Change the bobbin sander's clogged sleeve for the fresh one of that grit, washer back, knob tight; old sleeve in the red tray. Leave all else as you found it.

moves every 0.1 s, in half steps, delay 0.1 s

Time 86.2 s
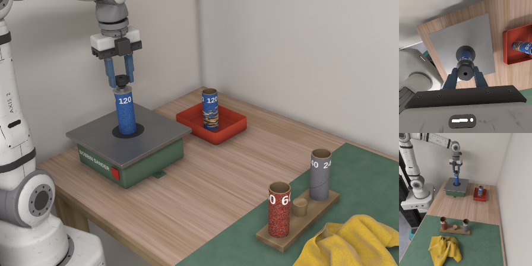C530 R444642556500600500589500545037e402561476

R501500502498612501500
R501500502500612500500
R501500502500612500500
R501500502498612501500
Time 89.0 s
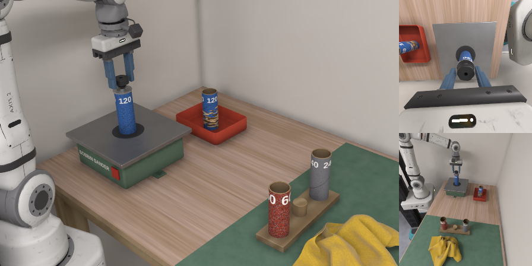C530 R444642557500600500439500421046e402561477

R500498500501388502500
R500500500500388500500
R500500500500388500500
R500500500500390500500
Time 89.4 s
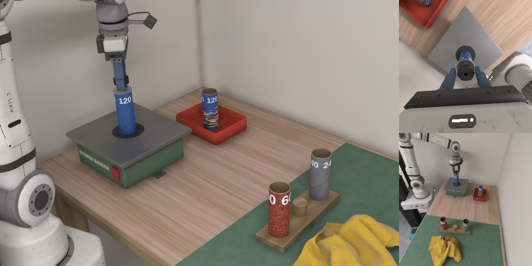C530 R444642557500600500513500401046e402561477

R500498500501390502500
R500500500500388500500
R500500500500388500500
R500500500500388500500
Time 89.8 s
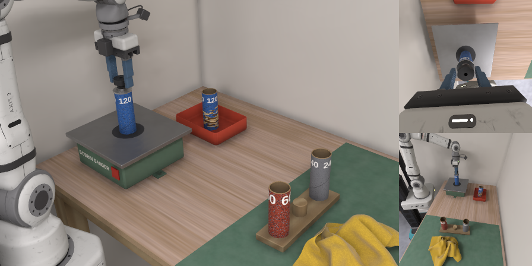C530 R444642557500600500579500439046e402561477

R500500500501388502500
R500500500500388500500
R500500500500388500500
R499500498500388500500
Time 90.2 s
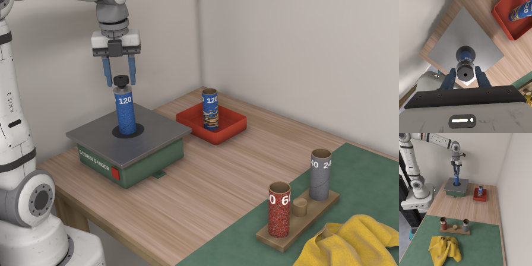C530 R444642557500600500597500523046e402561477

R500500500501388502500
R500498500501388502500
R500498500500388500500
R500500500500388500500
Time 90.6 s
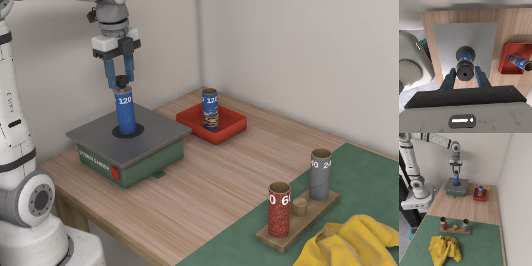C530 R444642557500600500552500585046e402561477

R500500500500390500500
R500500500501390502500
R500500500502390501500
R500500500502394501500
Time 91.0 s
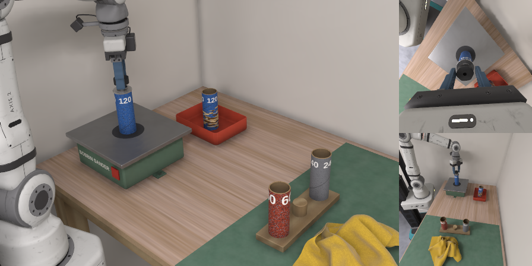C530 R444642557500600500477500597046e402561477

R500500500500404500481
R500500500500434500500
R500500500500464500500
R499500498500486500500
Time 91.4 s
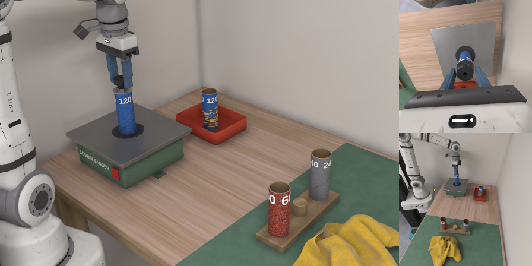C530 R444642557500600500430500571042e402561477

hold
hold
hold
hold
R500498500500532500500
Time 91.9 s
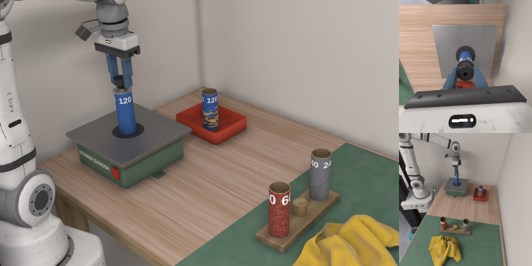C530 R444642556500600500425500566037e402561477

R500498500500566500500
R500498500500592500500
R498498501499604498500
R498498501499610498500
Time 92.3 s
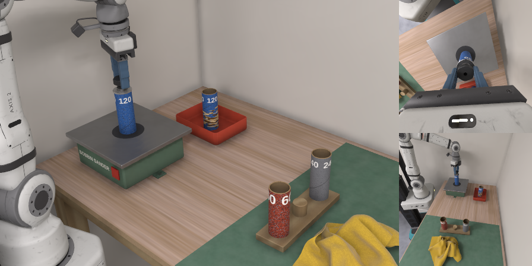C530 R444642556500600500464500593037e402561477

R498498501500612500500
R498498501500612500500
R499498502500612500500
R499498502500612500500
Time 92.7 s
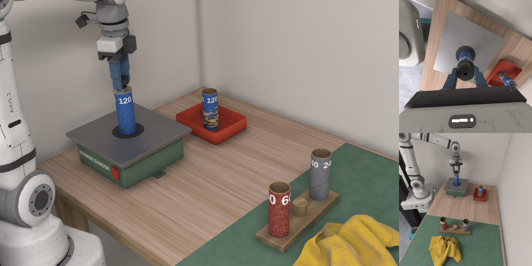C530 R444642556500600500549500587037e402561477

R499498502498612501500
R499498502498612501500
R499498502499612498500
R499498502500612500500
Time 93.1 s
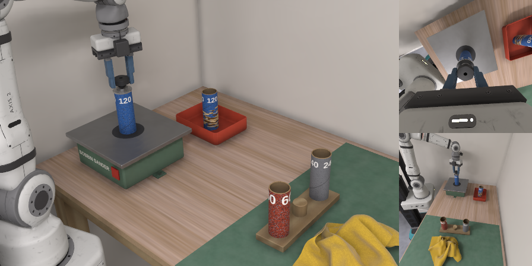C530 R444642556500600500593500536037e402561477

R501498502500612500500
R501498502500612500500
R501498502499612498500
R501498502499612498500
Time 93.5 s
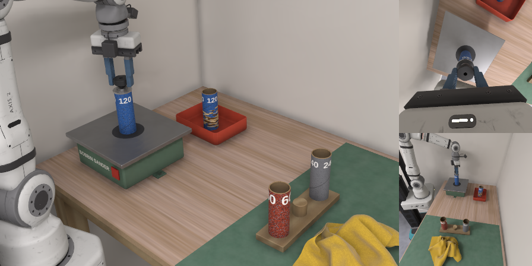C530 R444642556500600500591500459037e402561477

R501498502499612498500
R501498502499612498500
R501498502498612499500
R502498501498612499500
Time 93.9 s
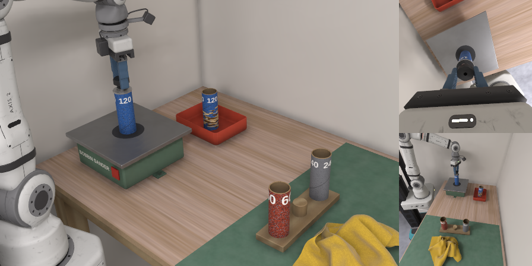C530 R444642556500600500536500407037e402561476

R502498501498612499500
R502498501499612498500
R502498501498612499500
R502498501498612499500
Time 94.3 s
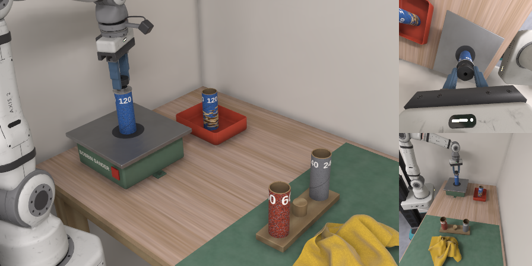C530 R444642556500600500459500409037e402561477

R502498501500612500500
R502498499500612500500
R500498500500610500500
R500498500498606501500
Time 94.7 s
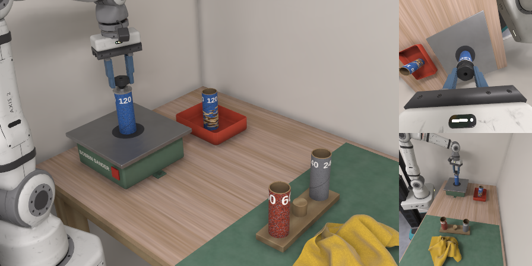C530 R444642556500600500406500465037e402561477

R500498500498596501510
R500498500500566500509
R500496500500530500500
R500498500500482500500
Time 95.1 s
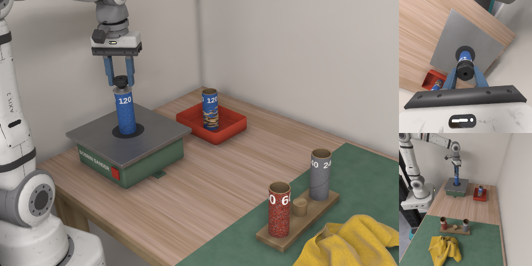C530 R444642557500600501402500521043e402561477

R500500500498442501500
R500500500500412500500
R500500500500396500500
R499500498500390500500
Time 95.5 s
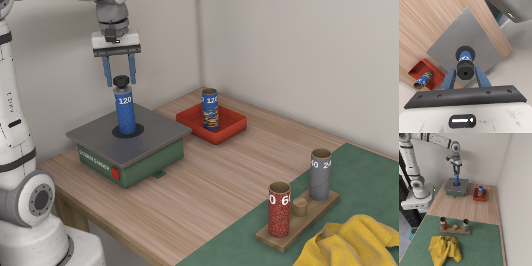C530 R444642557500600500403500478046e402561477

R500500500500388500500
R500500500501388502500
R500500500501388502500
R500500500501388502500
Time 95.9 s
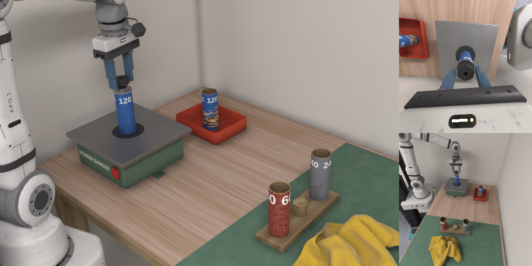C530 R444642556500600500456500410046e402561477

R500500500500388500500
R500498500500388500500
R500500500500388500500
R500500500501388502500
